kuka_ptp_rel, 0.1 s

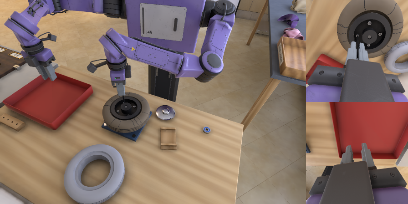R joints 115 86 69 112 -49 -114 63, 431 -420 172, 0 0 -100, 0 -100 0, 25. L joints 71 -2 110 85 -59 -138 -118, 427 -104 151, 0 0 -100, 95 32 0, 8. Torso joints 714. Base. Camera 898 123 637, -67 -13 -73, -22 98 2

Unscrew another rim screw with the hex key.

L: PTP_REL {A1 0.03, A2 0.02, A3 -0.03, A4 0.02, A5 0.00, A6 0.05, A7 -0.02}
L: GRIP(0.0)
